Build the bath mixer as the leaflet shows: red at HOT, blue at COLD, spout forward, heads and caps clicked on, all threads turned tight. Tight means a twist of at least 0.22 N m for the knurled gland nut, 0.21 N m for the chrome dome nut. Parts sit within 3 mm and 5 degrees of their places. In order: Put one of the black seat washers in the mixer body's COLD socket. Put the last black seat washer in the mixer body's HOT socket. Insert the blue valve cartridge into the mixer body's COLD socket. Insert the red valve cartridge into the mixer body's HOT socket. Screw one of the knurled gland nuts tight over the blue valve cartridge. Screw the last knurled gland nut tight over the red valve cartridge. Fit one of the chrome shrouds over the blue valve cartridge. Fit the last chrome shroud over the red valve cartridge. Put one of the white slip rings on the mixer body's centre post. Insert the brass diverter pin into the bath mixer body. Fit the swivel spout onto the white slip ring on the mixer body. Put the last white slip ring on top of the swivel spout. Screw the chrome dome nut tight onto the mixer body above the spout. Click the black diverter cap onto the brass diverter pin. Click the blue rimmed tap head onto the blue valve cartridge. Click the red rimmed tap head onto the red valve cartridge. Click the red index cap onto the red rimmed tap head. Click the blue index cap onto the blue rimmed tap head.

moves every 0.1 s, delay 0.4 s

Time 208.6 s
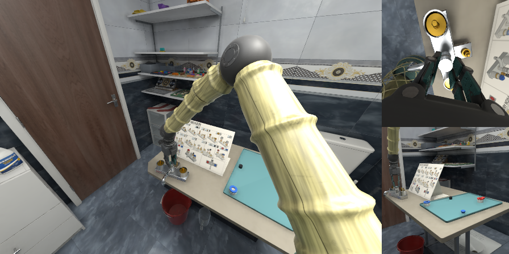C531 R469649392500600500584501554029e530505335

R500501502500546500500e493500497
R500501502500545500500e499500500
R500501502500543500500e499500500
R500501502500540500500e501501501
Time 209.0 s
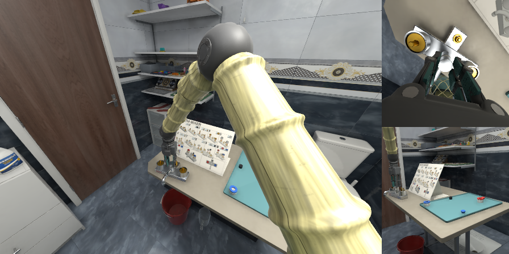C531 R469649392500600499598500481029e516502328

R500501502500532500500e504501502
R500501502500516500500
hold
hold
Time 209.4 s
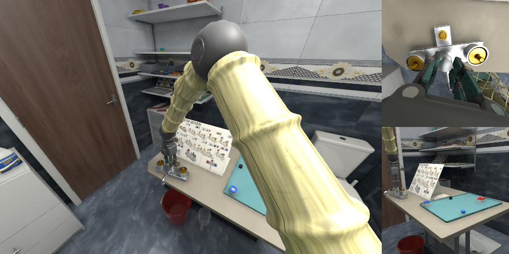C531 R468649392500600500565500424029e513502326

R500500500500500500500
hold
hold
hold
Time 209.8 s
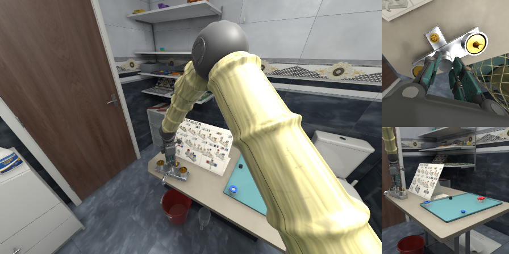C531 R469649392500600500540500408029e514502327

R500500500500499500511
hold
hold
hold
hold
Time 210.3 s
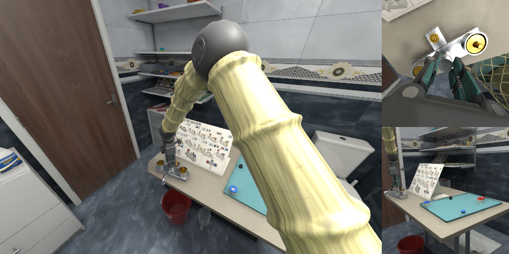C531 R469649392500600500539500408029e514501326

R500500500500488500500e518503510
R500501501500471500500e531507517
R501501502500458500500
R500501501500451500500e534510518
R499500499500450500500
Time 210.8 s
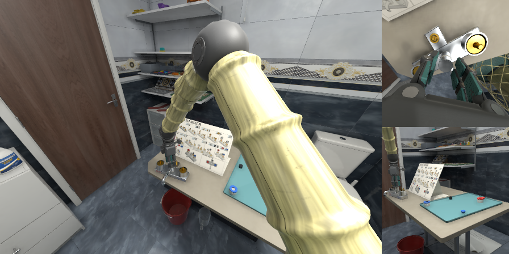C531 R469649392500600500540500408040e514501326

R500500500501453500500
R501501500501454500500
R499501499500451500500
R500501499500448500500
